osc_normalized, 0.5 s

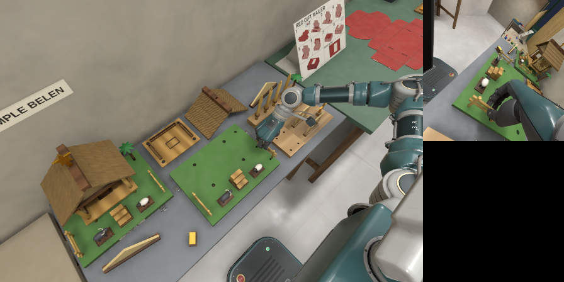R 422 -261 84, 0 0 -100, 0 100 0, 1, tips 15 38 124, 24 55 125, 6 54 126, -10 40 61, -20 38 54. Base. Camera 213 198 897, 39 -33 -86, -67 -74 -2

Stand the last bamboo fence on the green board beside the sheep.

[-0.004, -0.005, -0.019, 0.094, -0.047, 0.015, 1.00, 0.000, 0.000, 0.000, 0.000, 0.000, 0.000, 0.000, 0.000, 0.000, 0.000, 0.000, 0.000, 0.000, 0.000, 0.000, 0.000, 0.000, 0.000]
